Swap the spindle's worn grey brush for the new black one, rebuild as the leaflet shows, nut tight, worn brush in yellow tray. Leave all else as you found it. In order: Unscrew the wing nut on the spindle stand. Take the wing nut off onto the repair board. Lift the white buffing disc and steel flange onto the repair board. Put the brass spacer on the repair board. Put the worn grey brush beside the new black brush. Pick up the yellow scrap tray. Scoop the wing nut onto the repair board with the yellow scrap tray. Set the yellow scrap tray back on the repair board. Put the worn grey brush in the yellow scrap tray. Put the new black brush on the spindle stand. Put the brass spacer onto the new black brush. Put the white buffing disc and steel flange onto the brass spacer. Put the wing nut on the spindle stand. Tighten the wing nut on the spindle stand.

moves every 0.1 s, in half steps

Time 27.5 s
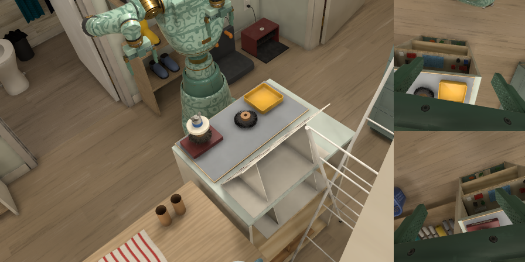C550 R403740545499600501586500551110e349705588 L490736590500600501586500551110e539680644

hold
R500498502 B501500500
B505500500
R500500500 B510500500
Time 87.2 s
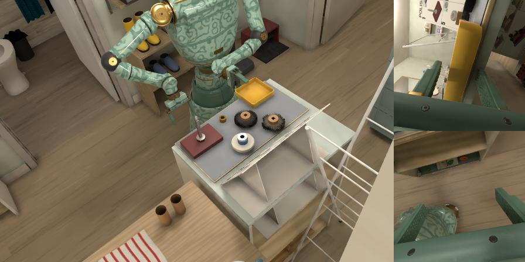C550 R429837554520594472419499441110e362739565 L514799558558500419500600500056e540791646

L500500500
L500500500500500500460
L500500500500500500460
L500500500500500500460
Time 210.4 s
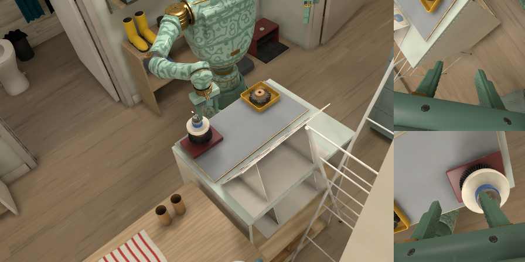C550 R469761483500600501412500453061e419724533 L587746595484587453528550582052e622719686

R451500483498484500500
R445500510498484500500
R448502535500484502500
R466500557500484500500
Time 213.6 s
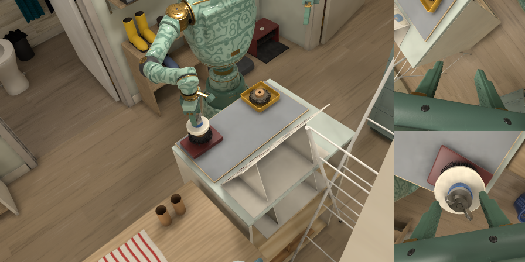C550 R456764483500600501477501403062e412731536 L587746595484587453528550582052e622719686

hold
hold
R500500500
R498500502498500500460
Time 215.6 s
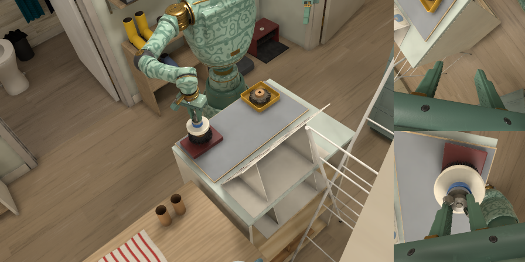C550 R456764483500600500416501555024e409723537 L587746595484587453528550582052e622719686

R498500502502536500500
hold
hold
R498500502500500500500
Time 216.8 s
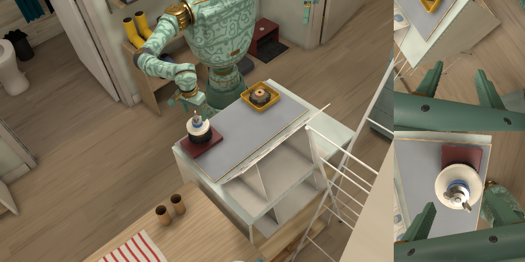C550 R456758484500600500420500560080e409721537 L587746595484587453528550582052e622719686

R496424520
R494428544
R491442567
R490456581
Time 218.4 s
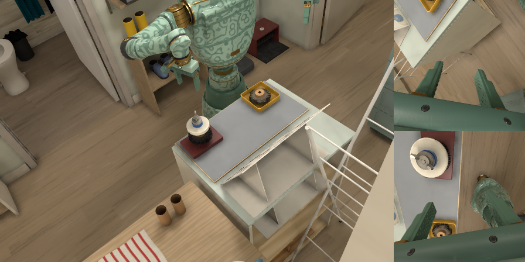C550 R453739506500600500420500559080e397710544 L587746595484587453528550582052e622719686

done
